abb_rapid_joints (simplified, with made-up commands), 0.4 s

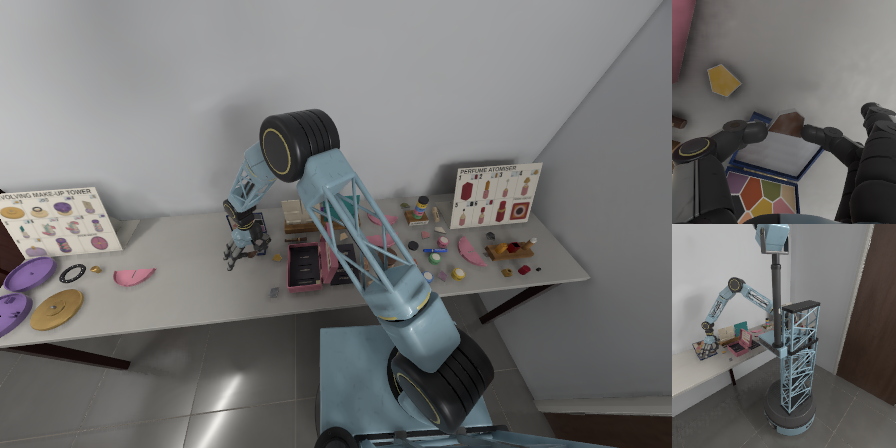R joints -35 52 14 92 -7 36 -72, 558 540 858, -7 11 -99, -50 86 13, 40, tips 0 -32 158, 30 106 170, 0 31 160, -30 106 170. Torso joints 557. Base. Camera 16 200 1703, 63 -3 -78, -5 -100 0
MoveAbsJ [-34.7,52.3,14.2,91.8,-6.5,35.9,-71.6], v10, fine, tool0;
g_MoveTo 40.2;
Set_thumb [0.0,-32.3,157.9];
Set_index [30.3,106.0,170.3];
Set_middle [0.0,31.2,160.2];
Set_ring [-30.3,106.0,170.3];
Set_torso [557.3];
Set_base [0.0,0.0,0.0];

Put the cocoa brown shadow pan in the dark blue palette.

MoveAbsJ [-36.3,60.8,12.4,74.5,-5.3,43.2,-67.0], v300, fine, tool0;
g_MoveTo 25.6;
Set_thumb [0.0,-29.9,157.2];
Set_index [30.3,105.5,170.6];
Set_middle [0.0,27.3,158.5];
Set_ring [-30.3,105.5,170.7];
